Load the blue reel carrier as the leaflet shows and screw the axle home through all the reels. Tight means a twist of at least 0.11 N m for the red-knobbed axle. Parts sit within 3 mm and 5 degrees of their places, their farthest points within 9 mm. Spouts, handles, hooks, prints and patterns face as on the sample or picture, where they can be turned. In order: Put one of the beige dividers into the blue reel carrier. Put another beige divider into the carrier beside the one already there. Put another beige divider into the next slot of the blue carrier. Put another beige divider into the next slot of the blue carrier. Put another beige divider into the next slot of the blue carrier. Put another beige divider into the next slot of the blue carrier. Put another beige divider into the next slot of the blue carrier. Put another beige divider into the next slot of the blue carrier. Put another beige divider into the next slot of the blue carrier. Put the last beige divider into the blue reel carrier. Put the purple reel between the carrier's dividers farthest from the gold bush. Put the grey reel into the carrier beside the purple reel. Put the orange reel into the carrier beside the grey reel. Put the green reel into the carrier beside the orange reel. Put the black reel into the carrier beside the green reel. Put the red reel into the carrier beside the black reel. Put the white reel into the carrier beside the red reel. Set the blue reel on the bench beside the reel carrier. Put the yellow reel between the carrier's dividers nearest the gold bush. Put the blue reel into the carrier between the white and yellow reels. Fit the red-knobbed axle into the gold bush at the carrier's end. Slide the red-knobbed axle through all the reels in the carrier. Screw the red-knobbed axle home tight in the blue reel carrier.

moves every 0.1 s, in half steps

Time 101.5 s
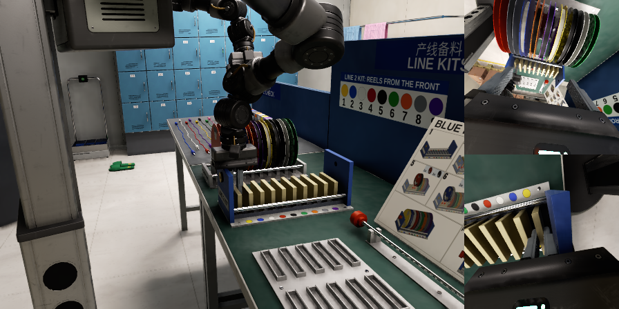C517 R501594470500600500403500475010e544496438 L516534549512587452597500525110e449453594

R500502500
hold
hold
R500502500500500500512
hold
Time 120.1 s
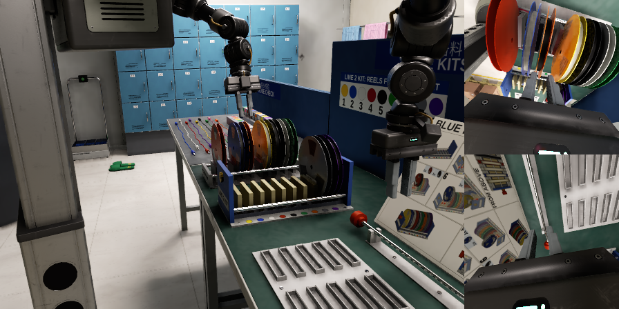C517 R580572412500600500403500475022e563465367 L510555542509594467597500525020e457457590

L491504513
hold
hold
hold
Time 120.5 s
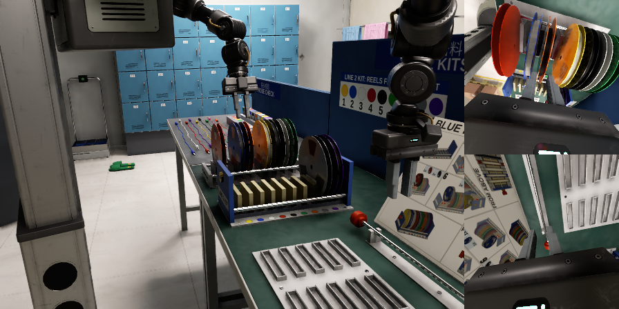C517 R580572412500600500403500475022e563465367 L509555544509594467597500525020e456457591

hold
L498522501
L500544500
L499550498
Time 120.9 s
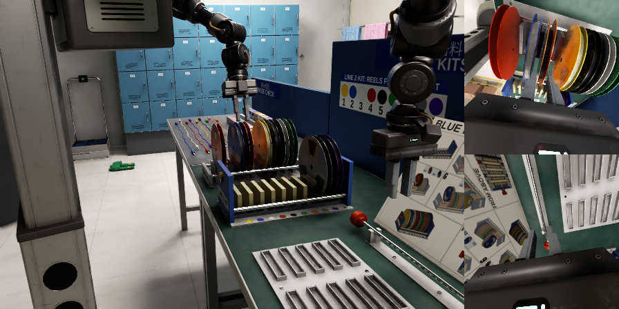C517 R580572412500600500403501475022e563465367 L509560544508594467597500525020e456460590

L500536500
L500520500
L500508500
hold
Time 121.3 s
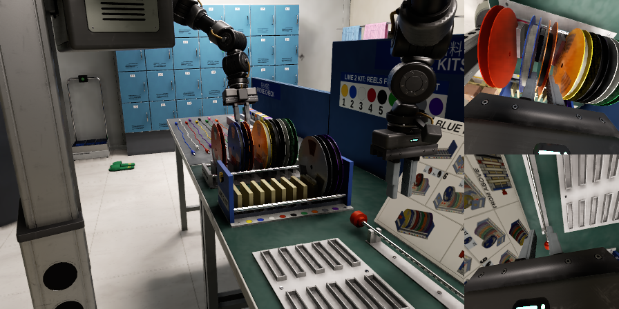C517 R580572412500600500403500475022e563465367 L509565544508594467597500525020e457464589

L500500500500500500496
hold
hold
hold
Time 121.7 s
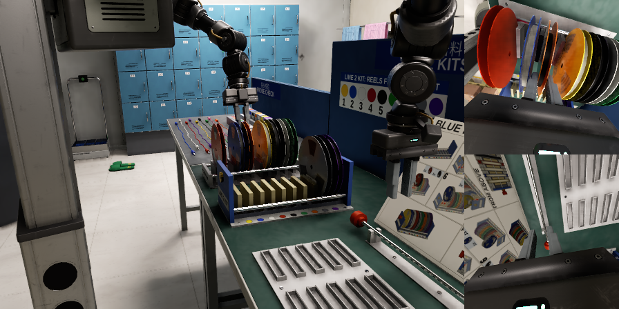C517 R580572412500600500403500475022e563465367 L509565544508594467597500525016e457464589

L497498500500500500496
hold
L500498500500500500496
hold
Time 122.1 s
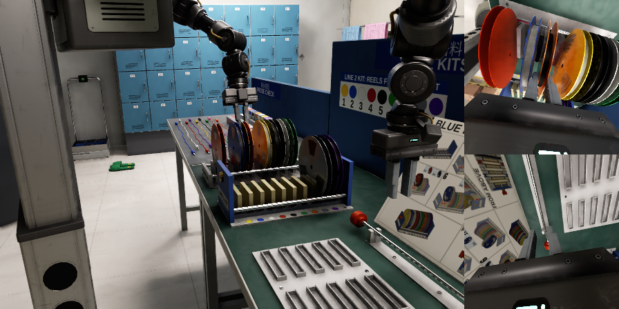C517 R580572412500600500403500475022e563465367 L509565544508594467597500525014e457464589

L502494496
L504472480
L510446460e516466494
L514426443e525454489
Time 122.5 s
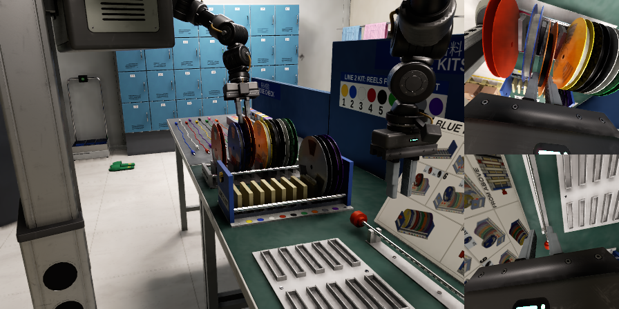C517 R580572412500600500403500475022e563465367 L510558539509594467597500525014e459461589

Re500498500 L516416433e527450485
L519414431e531450481
L521418429e537450473
L528426425
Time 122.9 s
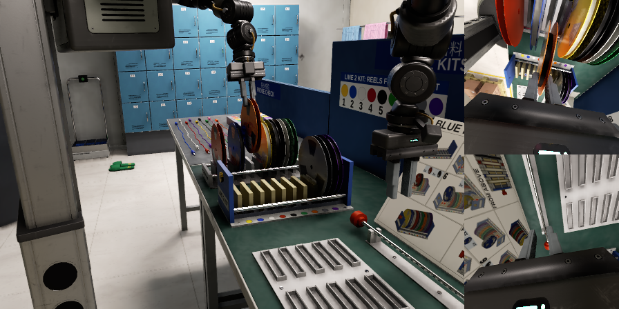C517 R580572412500600500403500475022e563465367 L514541525508594467597500525014e465451585

L537436420
L547452417
L557464413
L566484414499500498500e569492427
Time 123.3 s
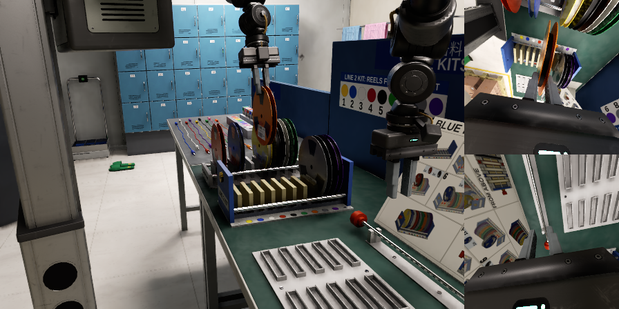C517 R580572412500600500403500475022e563465367 L524532508508594467597500525014e477445574

L571502417
L572518422
L571528423
L569542430
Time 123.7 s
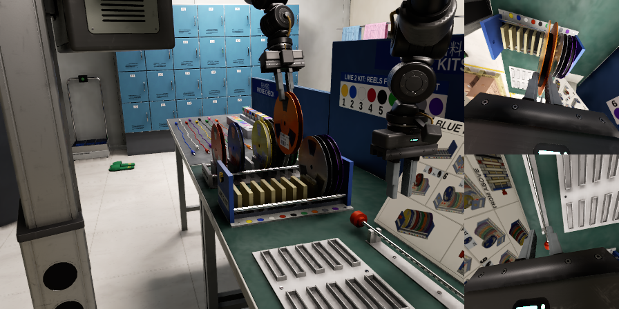C517 R580572412500600500403500475022e563465367 L539536492508594467597500525014e490448558

L561554436
L544562456
L526560475e523538456
L511540491
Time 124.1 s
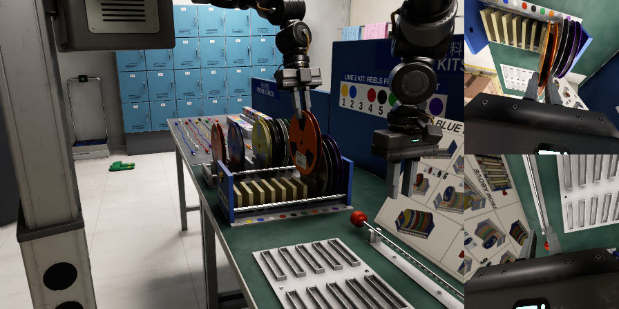C517 R580572412500600500403500475022e563465367 L547547484508594467597500525014e498457545

hold
hold
hold
hold
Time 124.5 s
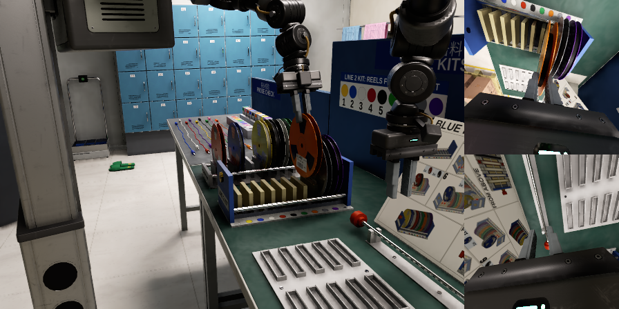C517 R580572412500600500403500475022e563465367 L547549484509594467597500525014e498458544

L500524503
L500548503
L498566501
L500564500
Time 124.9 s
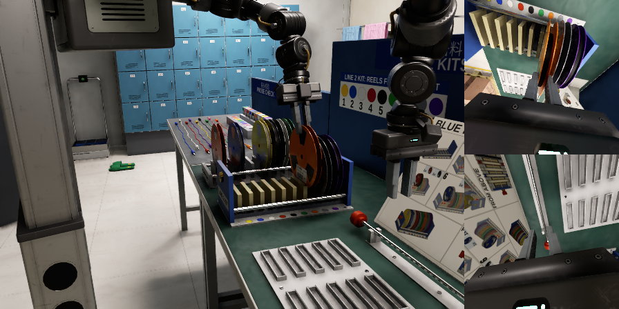C517 R580572412500600500403500475022e563465367 L548558484509594467597500525014e498463543

L498554501
L498536501
L500518500
hold
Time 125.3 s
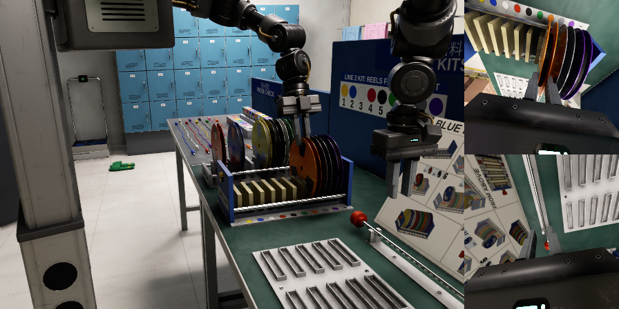C517 R580572412500600500403500475022e563465367 L548565484509594467597500525014e498469541

hold
hold
hold
L498502501501500502510
L498502501501500502506
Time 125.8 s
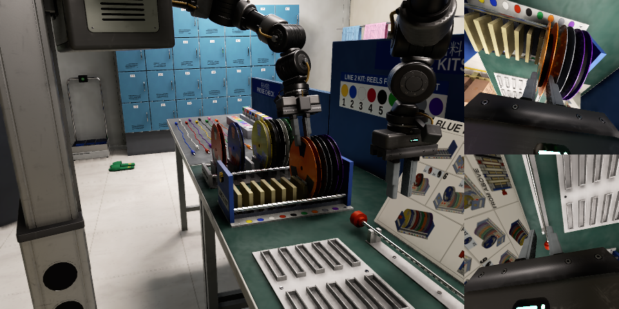C517 R580572412500600500403500475022e563465367 L547565484508594467597500525024e498469541

hold
hold
L496484514
L490460538
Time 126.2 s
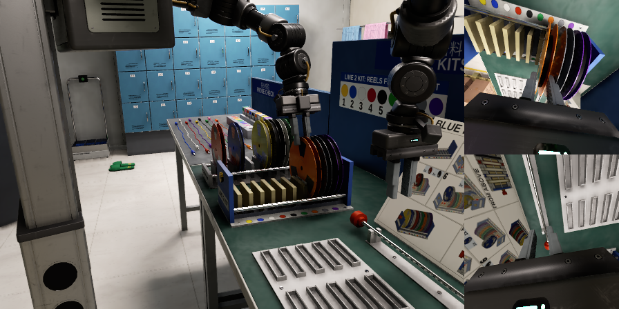C517 R580572412500600500403500475022e563465367 L547563486508594467597500525020e498469541

L487438561
L483430578e474440570
L486440594e466446571
L492464607e464462565
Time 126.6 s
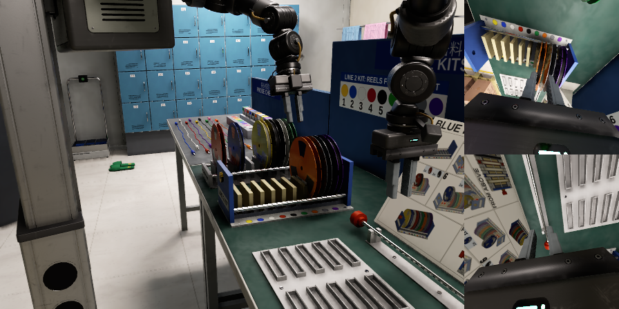C517 R580572412500600500403500475022e563465367 L544551502509594467597500525020e493458555

L498488610e466482556
L503502614e470494547
L506508617e473500539
L508508617e476500531
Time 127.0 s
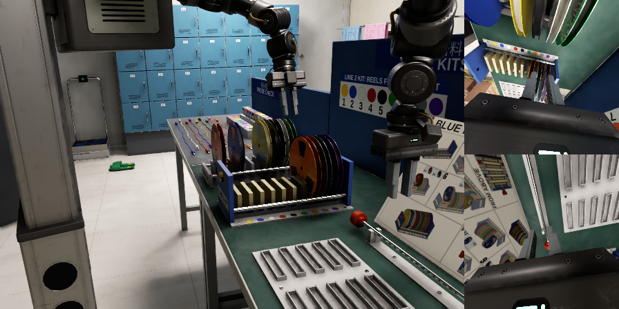C517 R580572412500600500403500475022e563465366 L545551525508594467597500525020e486456565

L506510617e481502524
L504510615e484506519
L504510605e489506512
L498520592e494514508
